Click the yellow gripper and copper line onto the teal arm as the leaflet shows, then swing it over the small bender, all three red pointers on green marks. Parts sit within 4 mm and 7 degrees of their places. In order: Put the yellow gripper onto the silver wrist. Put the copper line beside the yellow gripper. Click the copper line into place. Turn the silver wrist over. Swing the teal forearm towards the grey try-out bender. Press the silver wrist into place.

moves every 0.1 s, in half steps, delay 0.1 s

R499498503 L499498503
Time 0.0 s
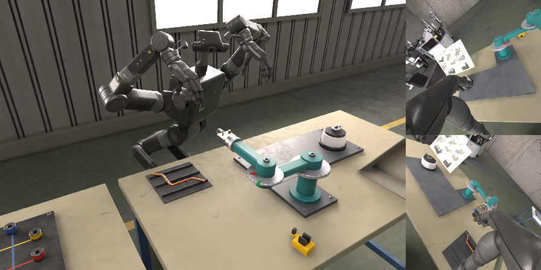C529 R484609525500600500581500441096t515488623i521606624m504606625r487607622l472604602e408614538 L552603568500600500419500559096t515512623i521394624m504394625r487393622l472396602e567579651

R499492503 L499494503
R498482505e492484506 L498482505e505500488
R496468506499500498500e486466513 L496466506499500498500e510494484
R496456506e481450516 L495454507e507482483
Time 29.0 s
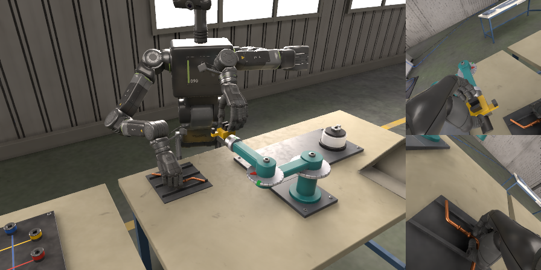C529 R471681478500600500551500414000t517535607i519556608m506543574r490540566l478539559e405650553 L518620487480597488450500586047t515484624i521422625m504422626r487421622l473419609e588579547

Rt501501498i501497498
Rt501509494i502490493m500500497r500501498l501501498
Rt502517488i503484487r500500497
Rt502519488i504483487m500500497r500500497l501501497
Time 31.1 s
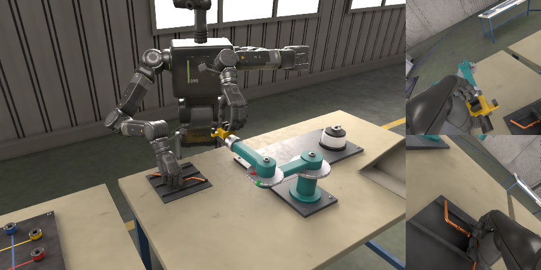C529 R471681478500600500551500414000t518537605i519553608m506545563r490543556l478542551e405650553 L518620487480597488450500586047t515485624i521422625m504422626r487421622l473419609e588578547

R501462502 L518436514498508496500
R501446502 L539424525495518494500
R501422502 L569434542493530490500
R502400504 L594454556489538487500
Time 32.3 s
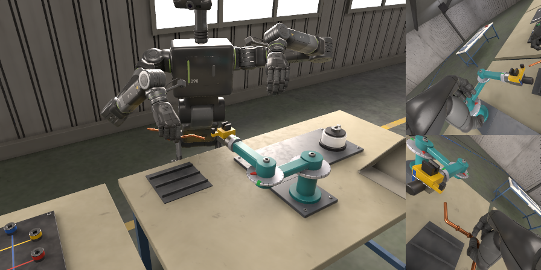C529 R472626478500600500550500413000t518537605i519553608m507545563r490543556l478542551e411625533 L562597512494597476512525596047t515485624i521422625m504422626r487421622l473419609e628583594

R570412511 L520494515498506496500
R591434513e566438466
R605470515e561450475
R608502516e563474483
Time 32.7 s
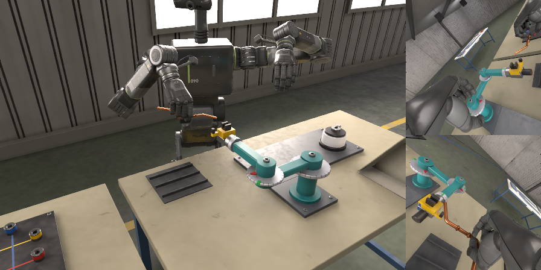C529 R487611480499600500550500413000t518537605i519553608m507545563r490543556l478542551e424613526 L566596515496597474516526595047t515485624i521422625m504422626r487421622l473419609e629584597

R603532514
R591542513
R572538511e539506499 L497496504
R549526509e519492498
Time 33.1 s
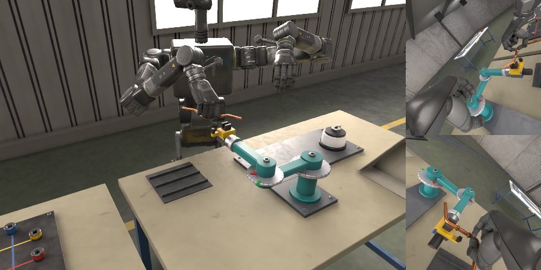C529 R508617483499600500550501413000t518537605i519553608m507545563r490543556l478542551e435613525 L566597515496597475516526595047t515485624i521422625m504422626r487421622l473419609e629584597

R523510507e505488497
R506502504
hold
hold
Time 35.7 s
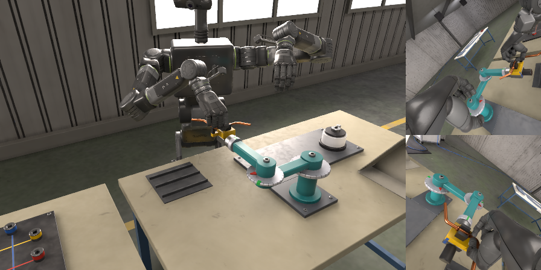C529 R512624483510599502552496415000t518536606i519555608m507545563r490543556l478542551e432619526 L566597515496597474516526595047t515485624i521422625m504422626r487421622l473419609e629584597

Rt500498500i500502500
Rt500494500i499507499m500500502r500499501l500499501
Rt500492502i499509499m500499506r500499502l500500503
R499498503t500495501i499506500m500498507r500498506l500499504
Rt499500500m500499507r500499504l501498506
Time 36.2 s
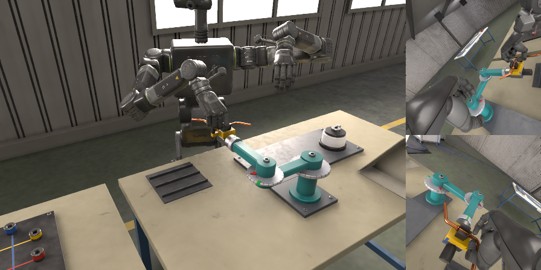C529 R512624483510599502552497415010t518529607i518563607m507544567r490542557l478542553e432619526 L566597515496597475516526595047t515485624i521422625m504422626r487421622l473419609e629584597

R499496503t499499499i499503500m500500505r500497504l501498504
R496484502t499494501i499507500r500498504l500500502
R496472502500494500500m500501502l500500502
R499470503499468503500t500496500
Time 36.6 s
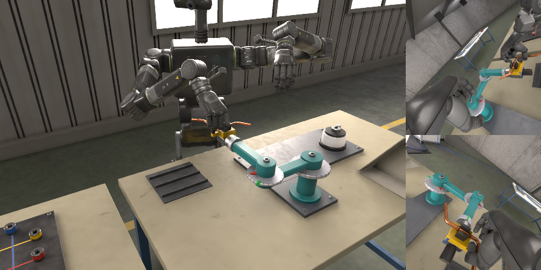C529 R512622483510599502552496415016t517525607i517569608m506543573r490539564l478540558e432617526 L566597515496597475516526595047t515485624i521422625m504422626r487421622l473419609e629584597

R504476505500440504500r500501501
R507482505497424504500r500501501l501499501
R510488506497420504500r500501501
R509494509495420504500
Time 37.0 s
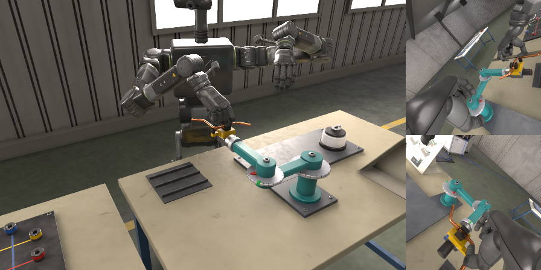C529 R513619483506600504581498442019t517523607i517571608m507544574r490540565l479539560e434614525 L566597515496597474516526595047t515485624i521422625m504422626r487421622l473419609e629584597

R509494509495418503500
R509496509495418503500
R509496509496420502500
R509496509496420500500e544452494
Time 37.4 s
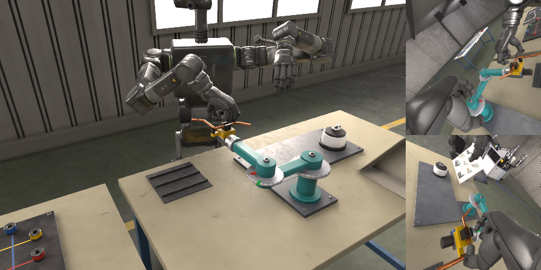C529 R515618485501600503600499493019t517523607i517571608m507544574r490540566l479539560e441609524 L566597515496597475516526595047t515485624i521422625m504422626r487421622l473419609e629584597

R509496509496420500500e543438497
R509496509494430501500e545442500
R508496507495446498500e546458502
R504498507497468499500
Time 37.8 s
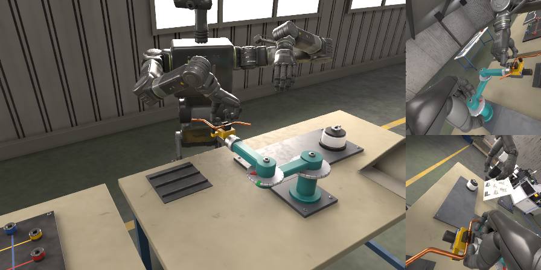C529 R518618486500600500590500543019t517523607i517571608m507544574r490540566l479539560e450599523 L566597515496597475516526595047t515485624i521422625m504422626r487421622l473419609e629584597

hold
R496498502
hold
hold
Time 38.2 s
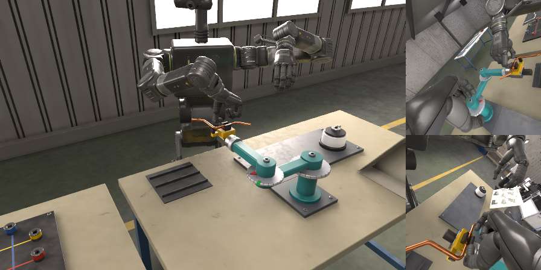C529 R518618486500600500586500551019t517523607i517571608m507544574r490540566l479539560e451597524 L566597515496597474516526595047t515485624i521422625m504422626r487421622l473419609e629584597

R499504503
R499512503
R498516501
R496514502
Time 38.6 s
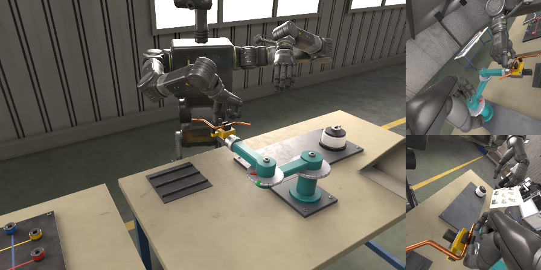C529 R518619486500600500586500551019t517523607i517571608m507544574r490540566l479539560e451599524 L566597515496597475516526595047t515485624i521422625m504422626r487421622l473419609e629584597

R496514502
R496516502
R498518501
R496522502
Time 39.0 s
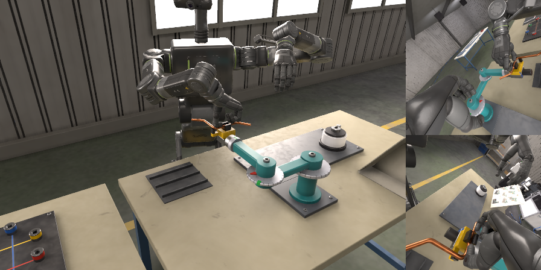C529 R518622486500600500586500551019t517523606i517571607m507544574r490540566l479539560e451601524 L566597515496597475516526595047t515485624i521422625m504422626r487421622l473419609e629584597

R496526502 L498498501
R496530502
R497532499
R497534499t500501501l500500499
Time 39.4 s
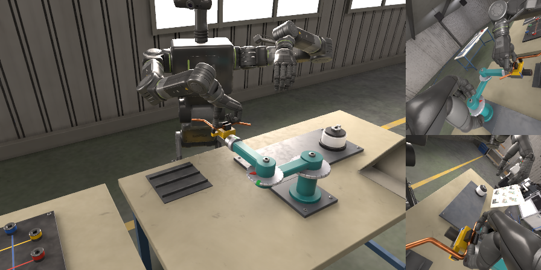C529 R518623487501600499586500551019t517523605i517571606m507544574r490540566l479539560e450601524 L566596515496597474516526595047t515485624i521422625m504422626r487421622l473419609e629584597

Rt500503501i500497501m500500498r500500498l500500498
R496534497t500506500i501494500m500500497r500500497l501500497
Rt500509499i501491499m500500497r500500497
Rm500500497r500500497l501501497
Rt500507500i501493500m500500497r500500497
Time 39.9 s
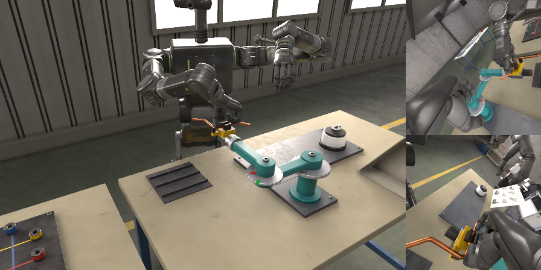C529 R519623487501600499586500551018t517524604i517571605m507544571r490540563l479539557e450602524 L566596516496597474516526595047t515485624i521422625m504422626r487421622l473419609e629584597

Rt500503502i500496502m500500497r500500497l500500498
Rt500502502i500497502m500500497r500501498l500501498
R496522495t500501501i500498501m500500499r500501500l500500499
R495504498t500500499i500499500m500500502r500500501l500500501
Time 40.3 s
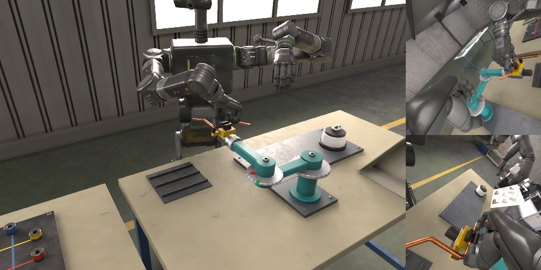C529 R519623487501600499586499551018t517524604i517571605m507544567r490541559l479540554e451601524 L566596516496597474516526595047t515485624i521422625m504422626r487421622l473419609e629584597

R493476504t500499500i500501500e491482500
R490444516t500497500i500502500e481462498
R486428536493500495500t499494502i499504501m500500502r500500502l500500501e458472496
R482444553481500485500t499494502i499503502m500500503l501499502
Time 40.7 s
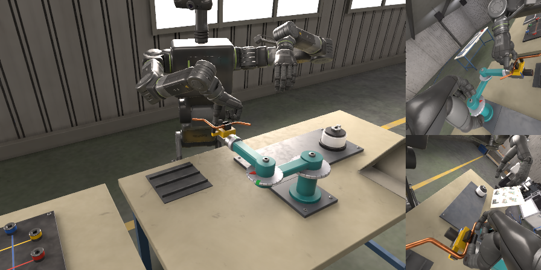C529 R518617488500600500586500551021t517523604i517573605m507544569r490540561l479540555e447597523 L566597514495597475516526595047t515485624i521422625m504422626r487421622l473419609e629584597

R478464564473500477500i499503502m500500503r500500502l501499503
R475482568466500472500t500497501m500500503r500500502
R472496569459500466500r500500502l500500502
R468512571452500466500r500500502
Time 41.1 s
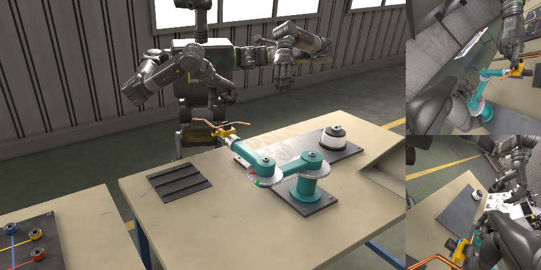C529 R514610500515597479586497551028t516518606i516576607m507544573r491540564l479539558e428606524 L566596515496597474516526595047t515485624i521422625m504422626r487421622l473419609e629584597

R467524569448500467500r499500502l500500501
R473538558447502468500
R481554538445502469500r500500501
R491564513444504472500
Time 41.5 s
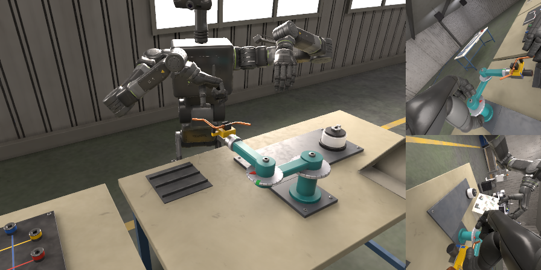C529 R510615510534577447586497551028t516517607i516577607m507544574r490540566l479539559e409622533 L566596515495597474516526595047t515485624i521422625m504422626r487421622l473419609e629584597

R504568489446506475500
R511562477453506481500
R511550477463504487500
R506532484477504493500
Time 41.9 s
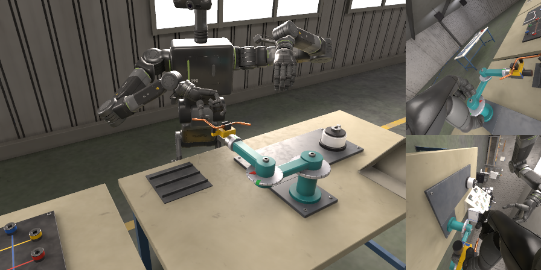C529 R511627507542549423588501548028t516517607i516577607m507544574r490540566l479539559e403637543 L566596515496597475516526595047t515485624i521422625m504422626r487421622l473419609e629584597

R503516492489502496500
R499504498
hold
hold
